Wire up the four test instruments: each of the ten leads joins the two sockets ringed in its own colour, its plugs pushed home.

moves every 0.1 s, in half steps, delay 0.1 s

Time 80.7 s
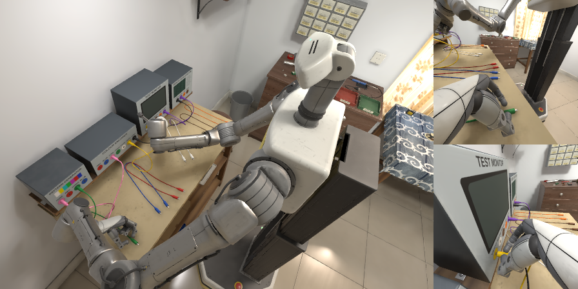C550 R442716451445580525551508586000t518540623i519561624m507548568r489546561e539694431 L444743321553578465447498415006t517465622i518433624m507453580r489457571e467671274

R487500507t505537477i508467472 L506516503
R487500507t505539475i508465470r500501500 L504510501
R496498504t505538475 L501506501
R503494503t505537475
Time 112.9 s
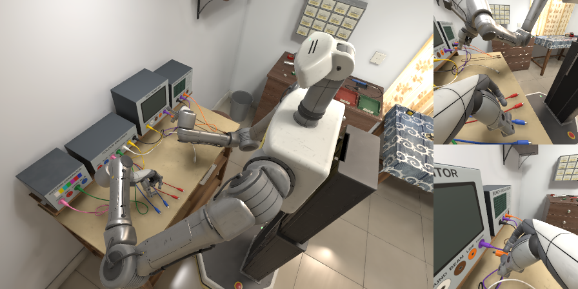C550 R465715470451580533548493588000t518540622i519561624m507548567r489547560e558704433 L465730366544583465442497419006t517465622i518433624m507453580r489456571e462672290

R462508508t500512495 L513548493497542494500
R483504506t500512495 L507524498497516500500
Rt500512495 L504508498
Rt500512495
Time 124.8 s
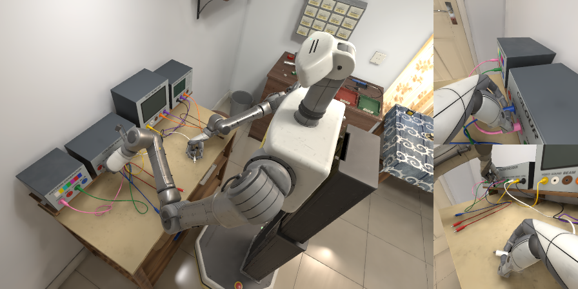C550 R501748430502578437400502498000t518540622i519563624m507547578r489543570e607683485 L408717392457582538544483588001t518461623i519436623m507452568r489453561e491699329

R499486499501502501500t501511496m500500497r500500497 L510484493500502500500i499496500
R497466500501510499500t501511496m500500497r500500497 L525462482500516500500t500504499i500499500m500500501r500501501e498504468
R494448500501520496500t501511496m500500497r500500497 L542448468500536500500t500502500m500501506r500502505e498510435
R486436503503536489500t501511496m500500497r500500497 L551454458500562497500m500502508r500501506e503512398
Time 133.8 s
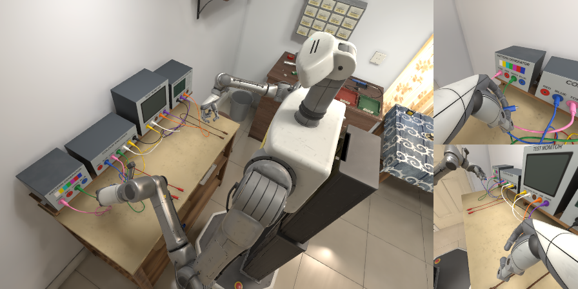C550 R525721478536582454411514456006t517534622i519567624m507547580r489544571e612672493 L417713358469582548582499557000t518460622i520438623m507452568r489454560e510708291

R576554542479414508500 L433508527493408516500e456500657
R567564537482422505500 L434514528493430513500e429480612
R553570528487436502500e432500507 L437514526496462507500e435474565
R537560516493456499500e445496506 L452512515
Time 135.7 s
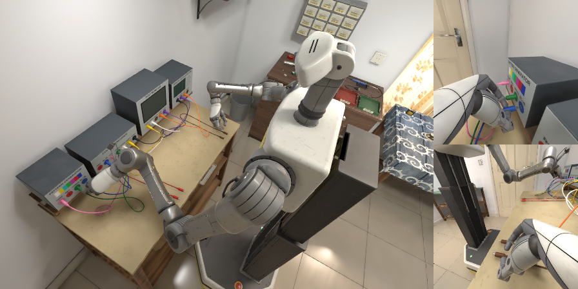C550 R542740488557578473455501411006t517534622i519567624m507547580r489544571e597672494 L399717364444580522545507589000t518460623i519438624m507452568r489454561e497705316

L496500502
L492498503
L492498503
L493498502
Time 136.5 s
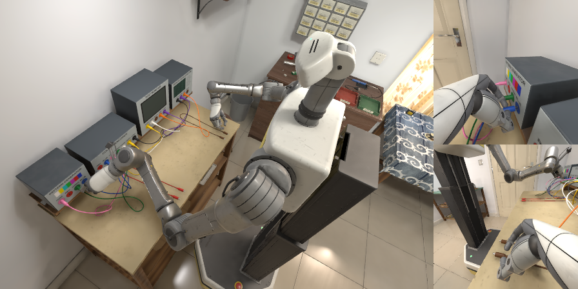C550 R542740488557578473455501411006t517534622i519567624m507547580r489544571e597672494 L397717366444580522545507589000t518460622i519438624m507452568r489454561e495704318

Li502509496r500500499
Lt502487495i503513493m500500501r500500501
R501502493 L496498499t503475488i505524485m500500502
R503506489 L494500500t506464478i508533473
R505514483 L493500502t506463477i508534472m499500500
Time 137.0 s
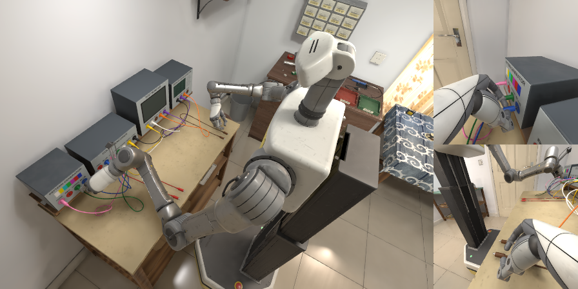C550 R542740487557578473455501411006t517534622i519567624m507547580r489544571e597673494 L396717366444580522545507589000t518459622i520439623m507452569r489454562e495704318

R508520480500502500500 L492500503t506462476m500500499r500500499
R507524481 L489498503t506462476m500500498
R502522486 L486498503t506463476
R500518492 L485500505t506463476i509535472
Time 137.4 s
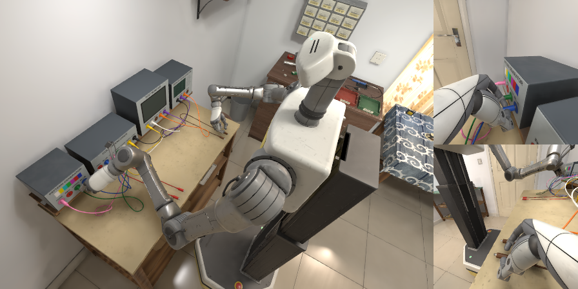C550 R543745484556578472454501411006t517534622i519567624m507547580r489544571e598676492 L395717367444580522545507589000t518458622i519438623m507452568r489454561e494703319

R501512496 L487498502t506463476
R501506499 L492498500t505463476
L493498499t505463476
R499500499 L496498499t505463476r500500499
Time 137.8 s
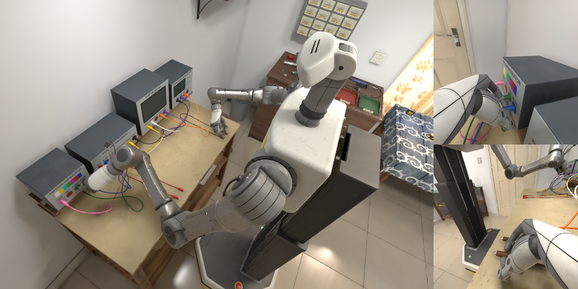C550 R543747483556578472454501411006t517534622i519567624m507547580r489544571e597676491 L395717367444580522545507589000t518458622i519438623m507452568r489454561e494703319

Lt505463476
Lt505463476
Lt505463476
Rt500502500i500498500 Lt504471484i507529481
R501498496t501505500i500495500 L496498499t501489496i502511495
R503500494i500495500 L497498497t500501500i500500501
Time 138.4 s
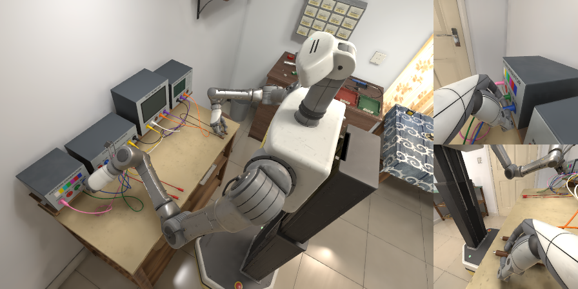C550 R543747483556578472454501411005t517535622i519566624m507547580r489544571e597676491 L395717367444580522545507589000t518458622i519438623m507452568r489454560e494703319

Rt501505500i501495500 Li500499500
Rt500501500i500499500 Li500499500
Rt501504498i501495497m500500499 Lt500500499i500499499
R501498499t501509496i501491495m500500497r500500497 Lt500502500i500497500
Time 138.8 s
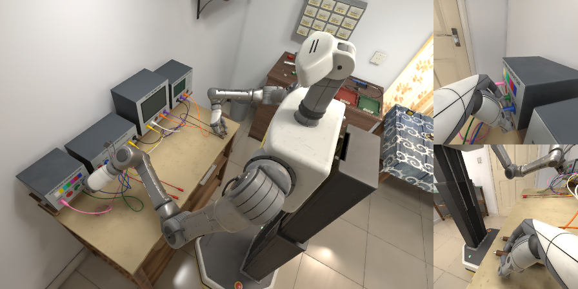C550 R543747483556578472454501411000t518539623i519563624m507547580r489544571e598676491 L394717367444580522545507589000t518460622i519436623m507452568r489454560e494703319

R501490499t501512495i502488494m500500496 L503494497t499503500i499496500
R500476500501506501500t500508498i501493497r500500497 L510484493500502500500i499496500
R493448507504528501500t500504499i501496498m500500497r500500497 L528464485500512500500t500503500m500500502r500501502e508506472
R485426519504554501500t500504499m500500497r500500497 L550448476500524497500i500501500m500501506r500501506e517512447
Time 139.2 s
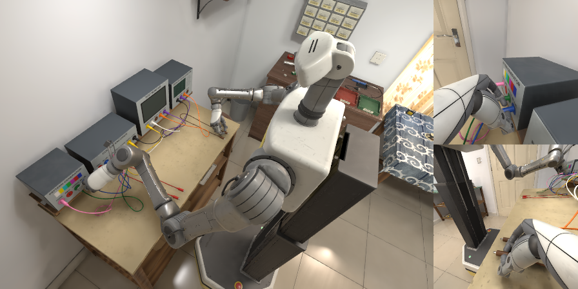C550 R543745483555578471451502413000t518540622i519562623m507547576r489544568e602674493 L396715366444580523546507588005t517463622i518432623m507452568r489454560e495704317

R479420530507576504500t500505498m500500497r500500497 L570452476501544496500m500501506r500503507e532516417
R474428536510588504500t501506498i501494497m500500497r500501497 L583468480500562494500t500501500m500500507r500502507e541514393
R470438537511594503500t500507498i501493497m500500497r500501497 L590484487497576492500m500500506r500501505e538504376
R467446538513596501500t500508497i501491496m500500497r500501497 L589494494494584492500m500500505r500500504e528488369
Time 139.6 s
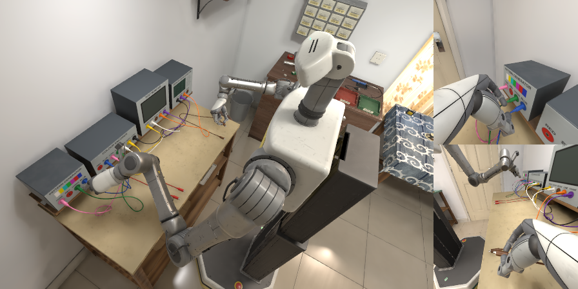C550 R537730489532582452413505451000t518540622i519562623m507547572r489544564e621666494 L411706363458582540574505567006t517465622i518433623m507453576r489457568e503706296

R466454539511596500500t501509497m500500497r500501498 L585504501493588490500e514470367
R467462538510594498500t501511496i502490495m500501498r500501498 L582510504493590490500m500500502e497454370
R468468533507588498500t501511496m500501498r500501499e556490479 L579514509494592492500e483438376
R470472529504580498500t501511496i502490496m500501499r500501499e539512474 L575516514496592493500e468424389
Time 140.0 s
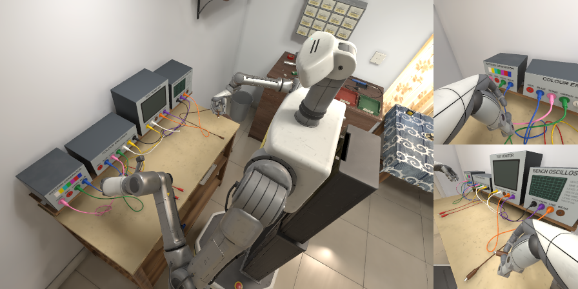C550 R529721498499586448402509517000t518540622i519561623m507547569r489546561e637661491 L430708364493586550599503510006t517465622i518433623m507453580r489457571e503698269

R470476529501580499500t501511496m500501499e522542463 L574518515497592494500e451412404
R465478531499582499500t501511495e503576450 L573522520498592493500e433404422
R463478533497588500500t501511496e477604437 L571524521503590491500
R460482539494596503500t501511496i501490495e449620426 L570526522504590490500
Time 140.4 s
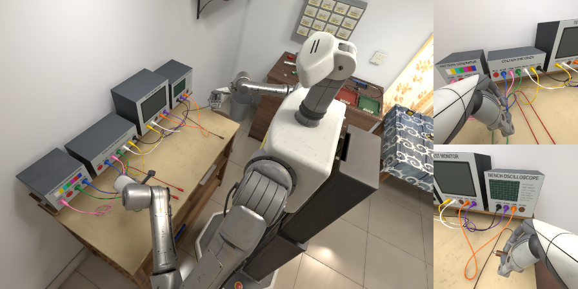C550 R521716504473586456427511567000t518540622i520561624m507549568r489546560e638673482 L447712368527587541585498447006t517465622i518433623m507453580r489457571e491679254

R456484541494600506500t501511496 L568530524503590489500e404418511
R453488541493600507500t501512495 L567534528502588486500e406446546
R449494542495600509500 L569538532501586484500e420478575
R442498544496600510500 L572542535501586484500
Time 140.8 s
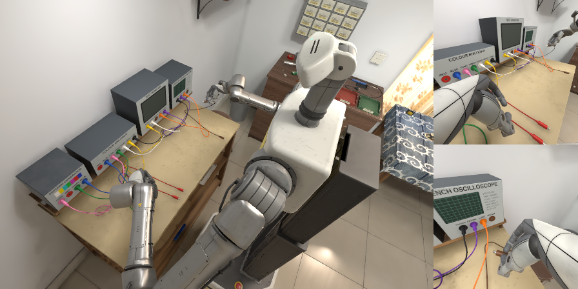C550 R511713514446582481487515598000t518540622i519561624m507549568r489546560e618696468 L463720373553584516537494407006t517465622i518433623m507453580r489457571e473668261

R433504547497596509500 L573552536498584487500
R428510547499588507500e327526464 L570562537497580489500
R432514540500556503500e371500490 L556566531496564493500
R444514530 L540562522496546496500
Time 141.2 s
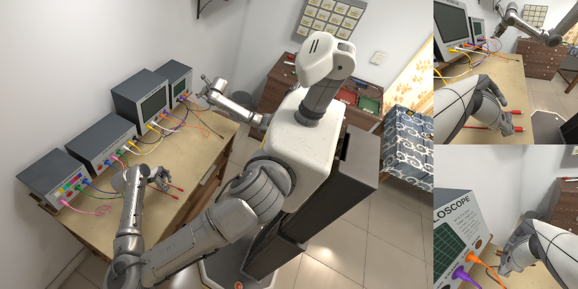C550 R496714526440579516547518586000t518540622i519561624m507549568r489546560e587702460 L478731379559578481479492403006t517465622i518433623m507453580r489457571e465675284

R469508518 L523542511497526500500
R487502507 L511520503
Rt501510496i502492496 L503506500
R499498499t501506497i501495498
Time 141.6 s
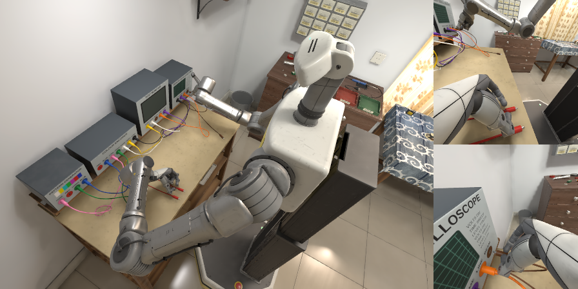C550 R490717530441579518550518584000t518540622i519561624m507549568r489546560e582701461 L482739380556577470463491407006t517465622i518433623m507453580r489457571e465677291

Rt501505498i501496499
hold
Ri500496498m500500501r500500501
hold
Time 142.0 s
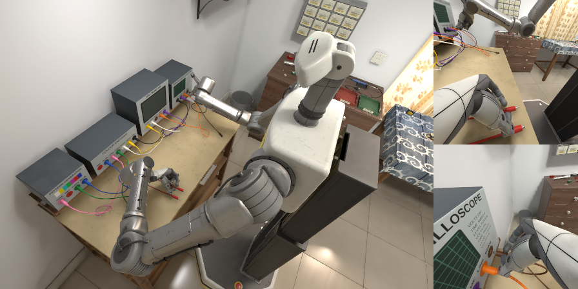C550 R490717530441579519550518584000t518540622i519561624m507549568r489546560e581701461 L482740380556578470464491407006t517465622i518433623m507453580r489457571e465677291

hold
R503498500 L501498501
R503498500
hold
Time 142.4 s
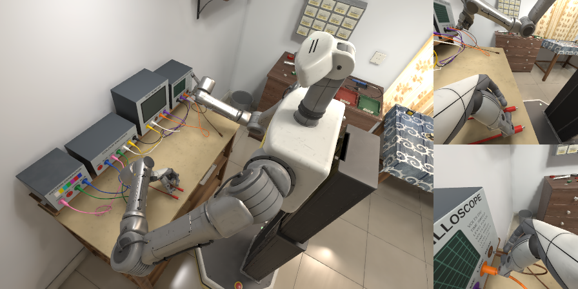C550 R490717530441579519550518584000t518540622i519562624m507549569r489547561e582701461 L482740381556578471464491407006t517465622i518433623m507453580r489457571e465677292

hold
R497494500500498497500
R494494503498496496500
R493494504
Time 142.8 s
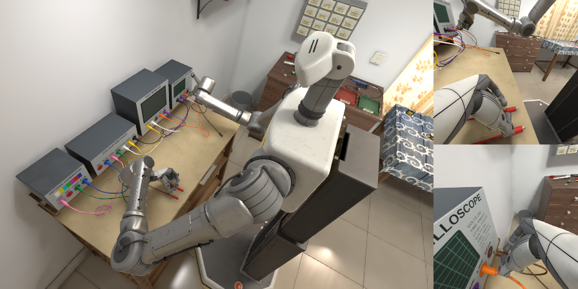C550 R489716530442579518550517585000t518540622i519562624m507549569r489547561e581700462 L482740381556578471464491407006t517465622i518433623m507453580r489457571e465677292

R493498504
R494498503
R494498500
hold
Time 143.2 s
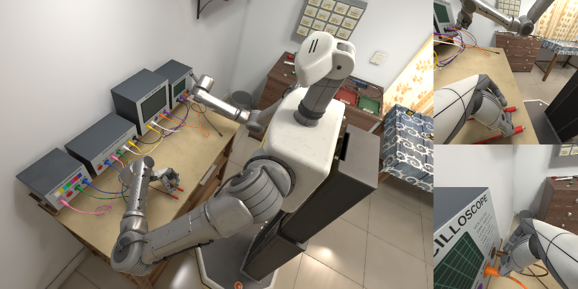C550 R488716531442580517549517585000t518540622i519562624m507549569r489547561e579700463 L482740381556578471464491407006t517465622i518433623m507453580r489457571e465677292

hold
R500498500
Rt501506497i501495498 L501498499
Rt501510496i502491496
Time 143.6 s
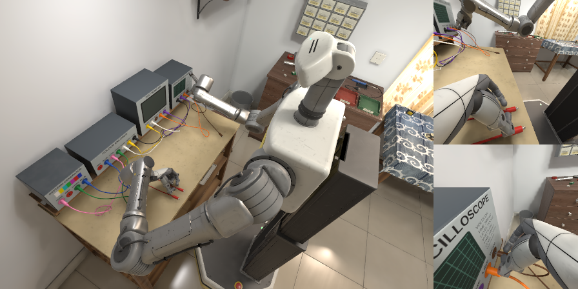C550 R488716531442580517549517585000t518540622i519562624m507549569r489547561e579700463 L482740381556578470464491407006t517465622i518433623m507453580r489457571e465677292

R499498501t502520491i504482490m500499501r500499501 L506502500
R496498502t504530483i506472480 L509506503
R494498503t506538476i509466472 L514514505
R490498504t506538476m500501499r500501499 L519520507501498499500
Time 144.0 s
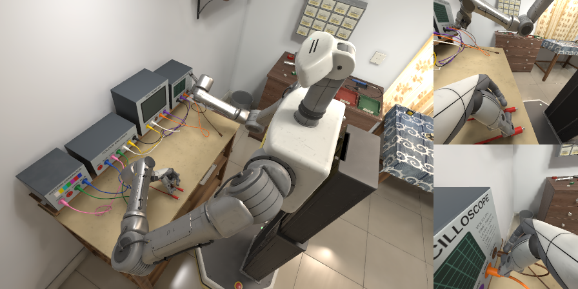C550 R488716531443580517549517585000t518540622i519562624m507548569r489546562e579699463 L483740381556578471464491407006t517465622i518433623m507453580r489457571e466678292

R487498507t506538475i509465471 L517526508
R485498507t505537476 L511526505
R487498507500500500500t505536476m500500499 L507518501
R487496507t505536476r500500499 L503512500
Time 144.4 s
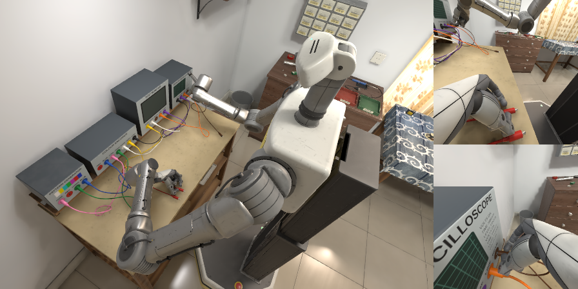C550 R486716532443580517549517585000t518542622i519563623m507549568r489547561e577699463 L486746382557577471464492407006t517465622i518433623m507453580r489457571e468681294

R492498506t505536476 L500506500
R497498503t505537476 L500504500
R500496500t505537476
Rt505536475
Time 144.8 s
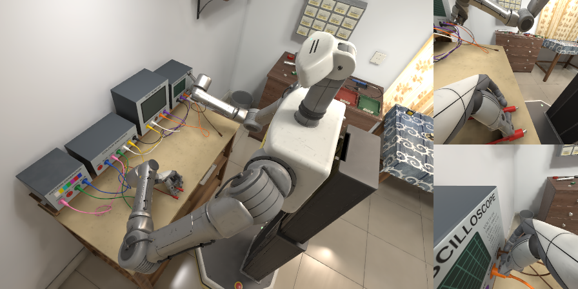C550 R485717532443580517549518585000t518542622i519563623m507549568r489547560e576699463 L486747383557577471464492407005t517465622i518433623m507453580r489457571e468682294

Rt505536475 Lt500501501
Rt505536475 L501500499500500500500
Rt504529483i507470481 Lt500499500
R501496501t501511495i502489495 L503500497t501496500i501504501
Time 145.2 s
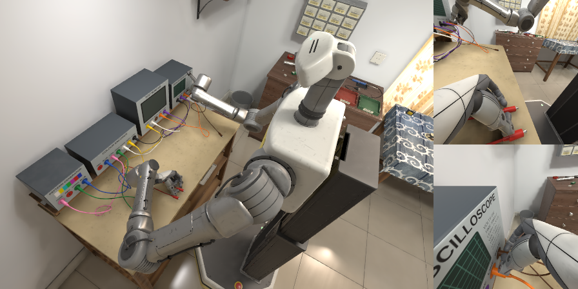C550 R485717532443580517549518585000t518542622i519563623m507549568r489547560e576699463 L486747383556577471465491407006t517465622i518433623m507453580r489457571e468682294

R503496500t500499500i500501500 Lt501495500
L504498498t501495500i501505500
Rt500499500i500502500 Lt500498500i500503500
Rt500499500 Lt500497499i500504498m500500499
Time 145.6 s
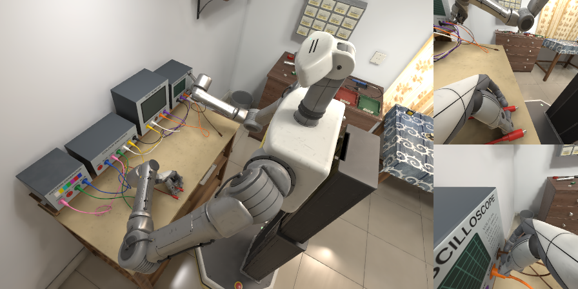C550 R485716532443580517549518585000t518541623i519564624m507549568r489547560e577699463 L486747383557577471464491407000t518461623i519437624m507453580r489457571e468682294

Rt500497500i500503500 Lt501494497i501507496m500500497r500500497
R506492497t499495500i499505500 L501490499t501491496i502509495m500500496
R510484496500498500500i499504500m500500501r500499501 L497476497500496500500t500491497i501508496r500500497
R526464484500488500500t500496500i500501500m500499506r500498505e530500512 L482446496499472501500t501491497m500500497r500500497
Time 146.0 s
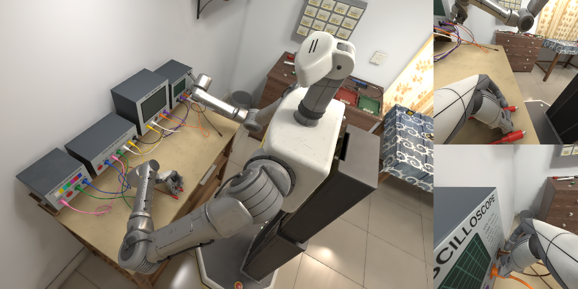C550 R486715532443580517549518585005t517537623i518568624m507549568r489547560e577699464 L486746383557577471465491407000t518460622i520438623m507453577r489457569e468681293

R546448472500474500500i500498500r500499506e561500520 L466422492496446502500t501491497i501508496m500500497r500500497
R564450462499450499500m500500506r500499506 L452416487493424502500t501490497i502509496m500500497r500500497
R574466454497430497500m500500506r500499506 L442428486489412500500t501489496i502510496m500500497r500499497
R572484453497418497500m500500506r500499505 L436440486489406497500t501489495i502511495m500500497r500499497
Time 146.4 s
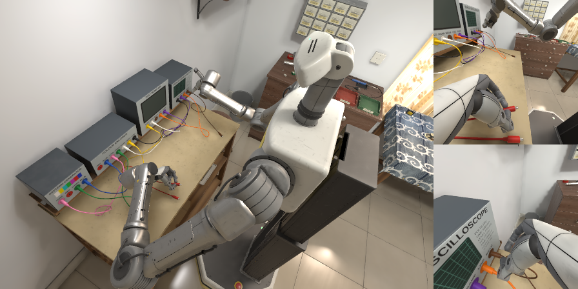C550 R496707526441581502526517595007t517534623i518567624m507548575r489545567e596698468 L478731382563578493505487401000t518460622i519438623m507453573r489457565e470675274

R567496453494414497500m500499504e635456541 L435450487490404496500t501489496m500500497r500499497
R561504453494410497500 L435458487491402495500t501489495m500500497e567532448
R557510452497410497500 L435464487493402496500t501489495m500499497r500499498e580558471
R553516454500410497500 L436470486494400497500t501489495
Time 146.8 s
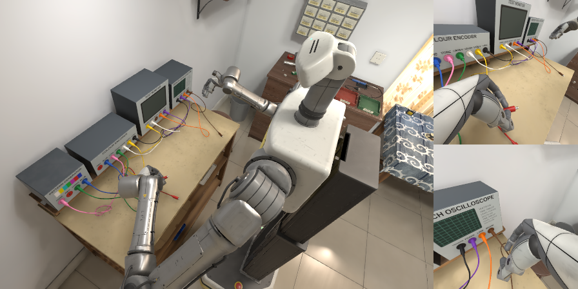C550 R509707514454582466467520592006t517534623i518567624m507547580r489544571e622688476 L464721381557577530566479428000t518460622i519438624m507453569r489455562e482679262

R550518454501410499500 L433472486497400497500t501489496r500498499
R547524451503410503500e539436540 L433478486499400499500t501489496
R544528451504410504500e519452532 L433482489499400501500t501489495
R541532451504410507500e502466527 L432484490497398506500t501489495
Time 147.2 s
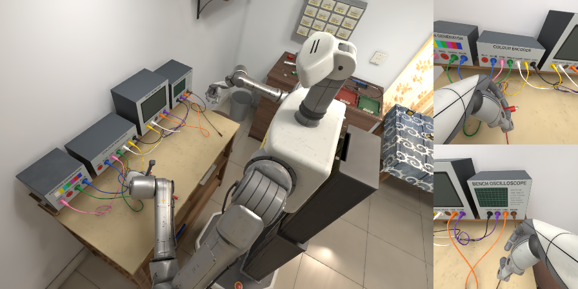C550 R520712504483583447418518555006t517534623i518567624m507547580r489544571e632675484 L448715379526577559596476489000t518460623i519439624m507452568r489453560e498696271

R541536448504410510500e488480522 L431488495496398507500t501489495
R538542448503412514500 L425492498494400506500t501489495
R538550448502414516500 L419496500494402506500t501489495
R536560448500416514500 L412504508493406504500t501489495e477508652
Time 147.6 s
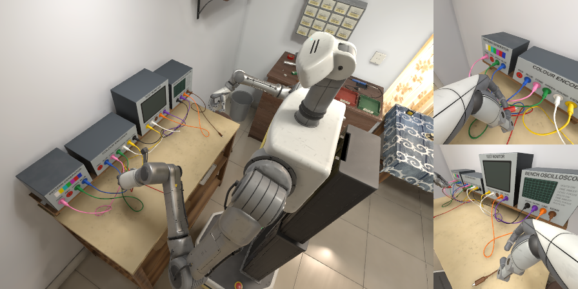C550 R530721493511585449401510496006t517534623i518567624m507547580r489544571e629673487 L431713378480578559581479555000t518460622i519439624m507452568r489453560e503707298

R530568451499420513500 L410512513494416503500t501489495e459488641
R522570463497436509500 L418514516496444502500t501489495e459478601
R514564474499454504500 L437516517499474501500t501489495e463478559
R507540484500476503500 L462510511t501489495e477486527
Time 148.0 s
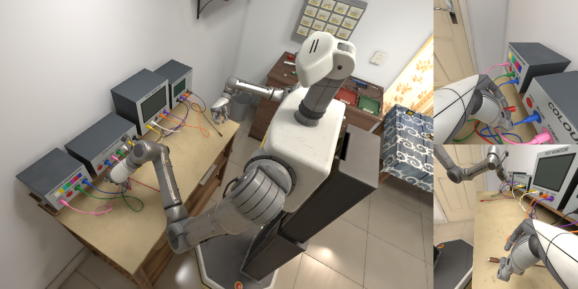C550 R536733486526587457413502451006t517534623i518567624m507547580r489544571e622676487 L414715380454579541547482587000t518460622i519439624m507452568r489453560e497705317

R504518493 L483504503t501489495
R503504497500498500500 Lt500490496i501508496
Lt500494498i500505498
Lt500495498i500504498
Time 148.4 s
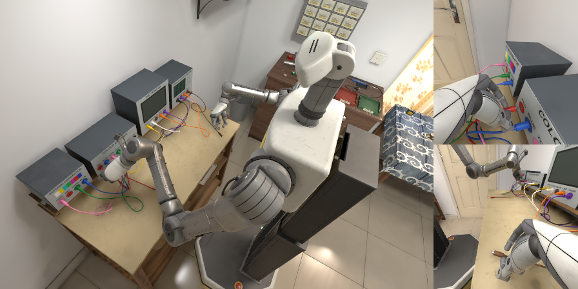C550 R537739485530587460419501442006t517534623i518567624m507547580r489544571e618678487 L408717382453579539544482588000t518460622i519438624m507452568r489453560e494703320

Lt500495498
Lt500495498
Lt500495498m500500501
hold
R500498497 L500500497
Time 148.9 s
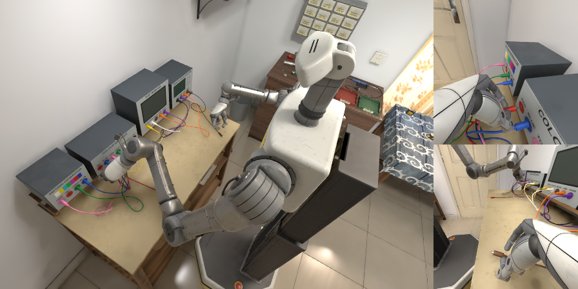C550 R537739485530587460419501442006t517534623i518567624m507547580r489544571e618678487 L408717382453579539544482588000t518460622i519438624m507452568r489453560e494703320

hold
hold
hold
L499496499499502499500
L493494502497504497500
